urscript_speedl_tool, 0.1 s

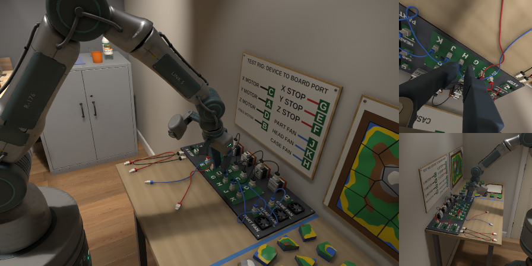R 89 526 726, 20 96 20, -70 0 71, 15. Base. Camera 628, 2 49 87, 100 -5 0

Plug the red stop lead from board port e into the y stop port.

speedl(in_tool([0.060, 0.010, -0.099, 0.01, 1.11, -0.40]), a=5)
rq_move(172)
set_base([0.000, 0.000, 0.00])
